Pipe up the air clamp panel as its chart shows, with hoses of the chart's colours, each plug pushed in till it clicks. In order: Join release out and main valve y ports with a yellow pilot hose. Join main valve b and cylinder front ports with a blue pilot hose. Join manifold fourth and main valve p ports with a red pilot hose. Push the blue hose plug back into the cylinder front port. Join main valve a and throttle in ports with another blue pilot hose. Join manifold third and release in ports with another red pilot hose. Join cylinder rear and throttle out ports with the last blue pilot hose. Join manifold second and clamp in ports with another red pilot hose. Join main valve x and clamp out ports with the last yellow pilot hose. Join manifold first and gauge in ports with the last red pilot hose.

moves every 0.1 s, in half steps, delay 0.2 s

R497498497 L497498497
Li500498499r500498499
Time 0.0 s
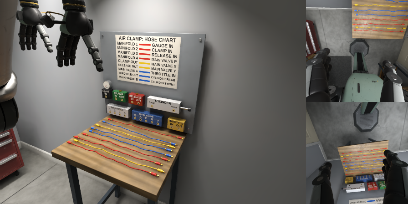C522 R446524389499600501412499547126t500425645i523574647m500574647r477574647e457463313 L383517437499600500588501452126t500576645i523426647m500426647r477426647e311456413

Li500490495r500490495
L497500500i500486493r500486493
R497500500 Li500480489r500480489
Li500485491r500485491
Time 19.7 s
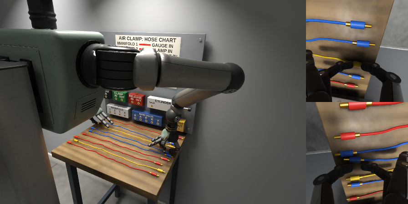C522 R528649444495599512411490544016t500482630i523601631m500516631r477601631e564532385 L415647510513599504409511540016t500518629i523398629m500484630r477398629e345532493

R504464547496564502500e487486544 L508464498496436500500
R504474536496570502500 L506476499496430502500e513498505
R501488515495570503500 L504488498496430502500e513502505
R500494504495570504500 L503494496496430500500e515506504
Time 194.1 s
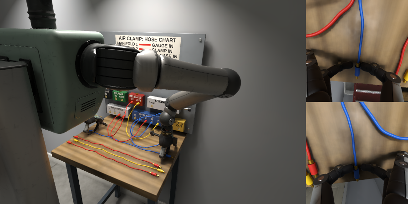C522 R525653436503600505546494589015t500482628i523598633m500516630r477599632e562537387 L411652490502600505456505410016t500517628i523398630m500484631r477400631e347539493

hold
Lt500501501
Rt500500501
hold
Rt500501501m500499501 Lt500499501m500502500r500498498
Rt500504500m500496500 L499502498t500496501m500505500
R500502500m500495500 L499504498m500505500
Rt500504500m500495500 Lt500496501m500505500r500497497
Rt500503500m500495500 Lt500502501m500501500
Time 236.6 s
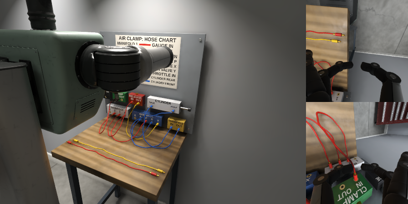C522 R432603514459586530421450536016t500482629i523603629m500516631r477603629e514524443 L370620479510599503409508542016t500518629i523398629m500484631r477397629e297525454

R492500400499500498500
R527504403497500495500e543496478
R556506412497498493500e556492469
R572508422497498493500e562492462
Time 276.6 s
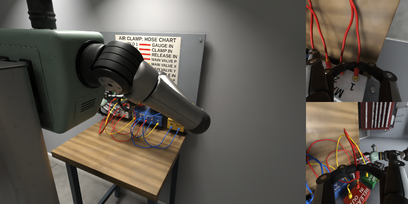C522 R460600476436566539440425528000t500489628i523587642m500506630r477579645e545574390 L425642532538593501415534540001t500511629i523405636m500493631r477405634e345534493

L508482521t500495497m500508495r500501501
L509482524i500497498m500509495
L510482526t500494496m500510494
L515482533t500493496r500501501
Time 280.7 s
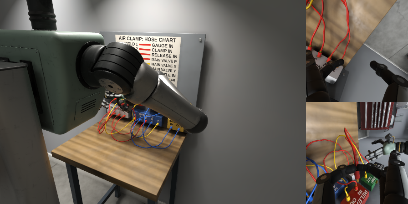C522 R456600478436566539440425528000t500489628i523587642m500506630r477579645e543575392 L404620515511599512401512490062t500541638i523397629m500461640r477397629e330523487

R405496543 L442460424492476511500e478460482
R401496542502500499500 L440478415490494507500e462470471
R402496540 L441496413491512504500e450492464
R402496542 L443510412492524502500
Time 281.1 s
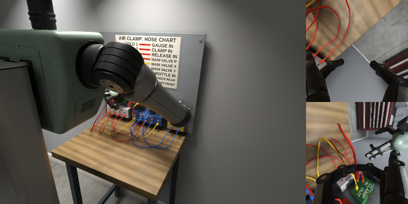C522 R437600487436566539440425528000t500489628i523587642m500506630r477579645e531577407 L391610500499600508406502467062t500541638i523397629m500461640r477397629e324516483

R405496543 L445516416491528500500
R408500544 L456514430493524499500
R411502551 L469510448495518498500
R438514565 L483506468496510500500
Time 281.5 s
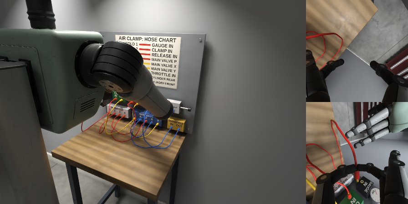C522 R415600497436567539439426528000t500489628i523587642m500506630r477579645e515577421 L378613482500600503401500483062t500541638i523397629m500461640r477397629e312517473

R473526579
R508534582500500500500 L503498496
R529534579
R534528568
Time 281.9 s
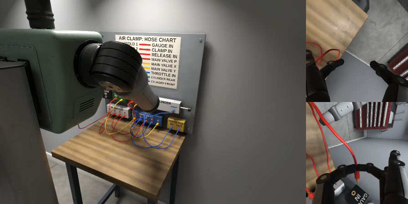C522 R404605512437567539439426528000t500489628i523587642m500506630r477579645e501573430 L375614477500600501401500490062t500541638i523397629m500461640r477397629e306520467

R530516554
R523508544
R520506537 L500498496
R514504524
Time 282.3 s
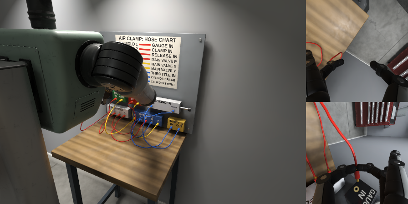C522 R410610527437567539439426528000t500489628i523587642m500506630r477579645e496567435 L375614477500600500401500490062t500541638i523397629m500461640r477397629e306520468

R506500508
hold
hold
hold
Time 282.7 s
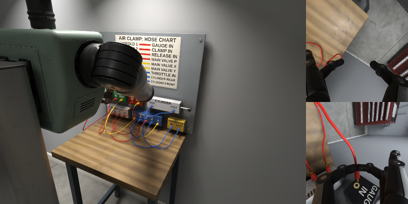C522 R412611532437567539439426528000t500489628i523587642m500506630r477579645e494563438 L375614477500600500401500490062t500541638i523397629m500461640r477397629e306520468

hold
R507498501
R512500506
R512500507
R511500508
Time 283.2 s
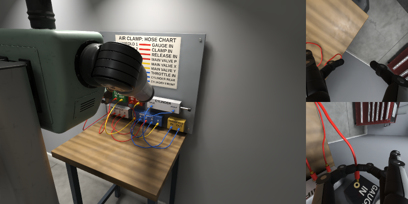C522 R413612532437567539439426528000t500489628i523587642m500506630r477579645e494563438 L375614477500600500401500490062t500541638i523397629m500461640r477397629e306520468

R509500509
R504502509
R501504511
R501502511
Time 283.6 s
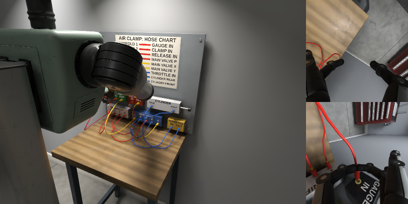C522 R415612534437567539439426528000t500489628i523587642m500506630r477579645e493561439 L375614477500600500401500490062t500541638i523397629m500461640r477397629e306520468

R508498512
R511496510
R514492511
R518490514
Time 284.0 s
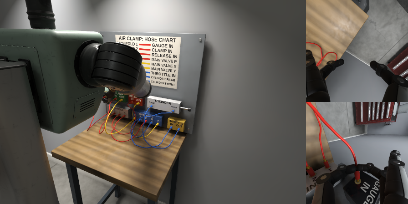C522 R415613537437567539439426528000t500489628i523587642m500506630r477579645e491559441 L375614476500600500401500490062t500541638i523397629m500461640r477397629e306520467

R518492514
R519490517t500520485m500469472r500499500
R521488526
R524488533
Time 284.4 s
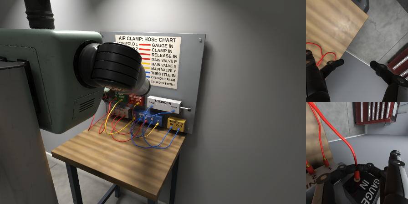C522 R416612538436567538439426528000t500489628i523587642m500506630r477579645e490557442 L375614476500600500401500489062t500541638i523397629m500461640r477397629e306520468

R523486531
R527484534
R530484535t500522484m500469471
R531484532
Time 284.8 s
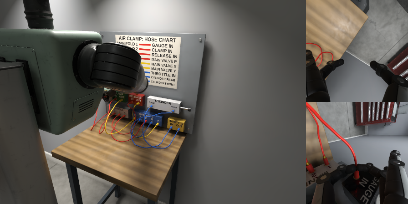C522 R416611539436567537439426528000t500489628i523587642m500506631r477578645e487554443 L375614476500600501401500489062t500541638i523397629m500461640r477397629e307520468

R524490522
R514496511t500523482m500469469
R509500500
R506502493
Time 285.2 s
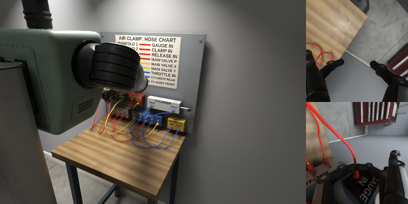C522 R417611539436567537439426528000t500488629i523587642m500505632r477578645e488554443 L374614476500600501401500489062t500541638i523397629m500461640r477397629e307520468

R506502493
hold
hold
hold
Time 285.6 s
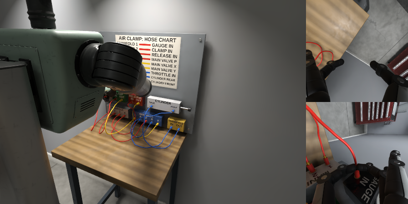C522 R417612538437567539439426528000t500489629i523587642m500506632r477578645e491558441 L375614477500600500401500490062t500541638i523397629m500461640r477397629e307520468

hold
hold
hold
hold
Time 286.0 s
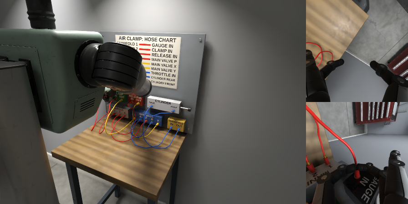C522 R417611538437567539439426528000t500489629i523587642m500506632r477578645e491558441 L375614477500600500401500490062t500541638i523397629m500461640r477397629e306520468

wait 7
Rt500523482i500503498
R505498496500500500500t500519486i500504497m500473475r500505498
Rt500507494i500508494m500490489r500512494
Rt500495499i500514489m500506498r500518489
R503498496t500493500i500513490m500510499r500514491
Rt500492501i500511491m500510500r500512491
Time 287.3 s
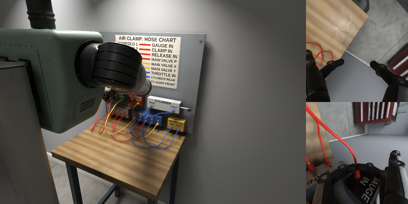C522 R417611538437567539439426528000t500489629i523588641m500506632r477583643e491557441 L375614477500600500401500490062t500541638i523397629m500461640r477397629e306520468

Rt500493501r500508494
R499496494t500497500i500507494m500502500r500506496
R499490485t500500499i500504496r500504497
R501482473t500501500i500504496
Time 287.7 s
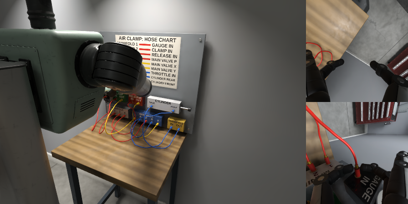C522 R417612538437567539439426528016t500482629i523598634m500516631r477599632e491558441 L375614477500600500401500490062t500541638i523397629m500461640r477397629e306520468

R496474460
R489468448
R479462437
R471458425
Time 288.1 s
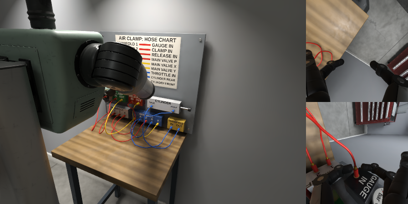C522 R417608534437567539439426528017t500482629i523602629m500516630r477603629e496561439 L375614477500600500401500490062t500541638i523397629m500461640r477397629e306520467

R479460417e531524477
R494466412
R509472412
R517476419
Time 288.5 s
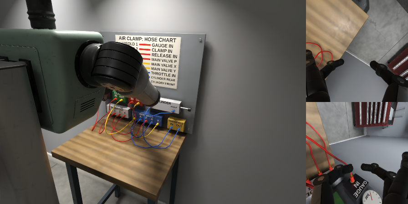C522 R412600519437567539439426528016t500482629i523603629m500516630r477603629e502567434 L375614477500600500401500490062t500541638i523397629m500461640r477397629e306520467

R516484435
R510490455
R506496475500500500500
hold
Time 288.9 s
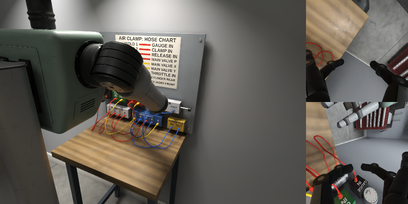C522 R414595502437567539439426528016t500482629i523603629m500516630r477603629e510572427 L375614477500600500401500490062t500541638i523397629m500461640r477397629e306520467

hold
hold
hold
hold
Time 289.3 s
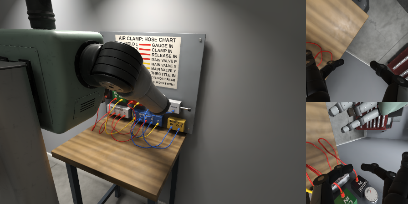C522 R415595499437567539439426528016t500482629i523603629m500516630r477603629e511573426 L375614477500600500401500489062t500541638i523397629m500461640r477397629e306520467

R515498484498502496500t500496500m500504500
R530498470495504494500t500493500m500507500
R551500454491506491500t500489501m500510500e542480491
R568500442488508488500t500488500m500511500e569454492
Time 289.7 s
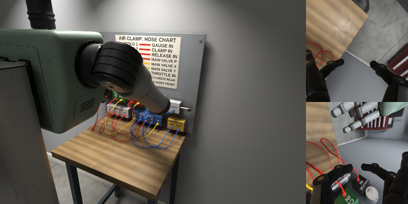C522 R417595498438568539438427529020t500481629i523603629m500518630r477603629e512573425 L375614477500600500401500490062t500541638i523397629m500461640r477397629e306520467

R577502433485510487500t500488503m500512503e587430492
R580502427484512485500t500488507m500512507e589412491
R580504427484512485500t500490509m500510509e579412485
R579502429484512485500e573406481
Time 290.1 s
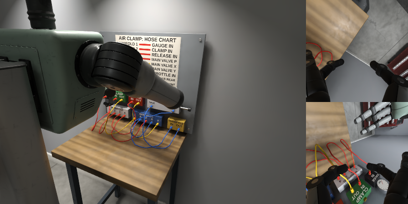C522 R431595485447577537435436540045t500468631i523603629m500531632r477603629e526564423 L375614477500600500401500490062t500541638i523397629m500461640r477397629e306520468

R579504429482510486500t500497503e564404476
R583504428482510484500e558398473
R584506429483510484500e552416465
R584506434484510485500e543426460
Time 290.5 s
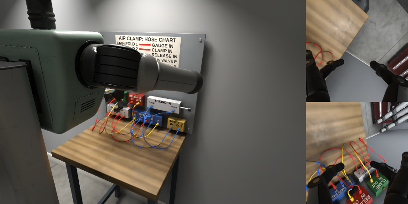C522 R449596470459586531433448553062t500460639i523603629m500539640r477603629e543545419 L375614477500600500401500489062t500541638i523397629m500461640r477397629e306520467

R584508434485510487500e541448450
R586512438485510487500e535456448
R585514440485510487500e533458447
R589516440485510487500e532470441
